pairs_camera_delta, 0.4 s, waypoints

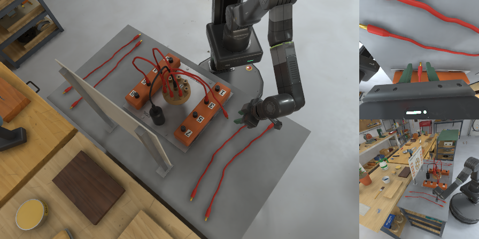R 251 -10 1006, -34 15 93, -49 82 -31, 36. Base. Camera 981, -10 -42 -90

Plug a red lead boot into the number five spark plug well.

position x=-47 y=-17 z=+34 rotation rx=-10.4 ry=-3.5 rz=+2.3
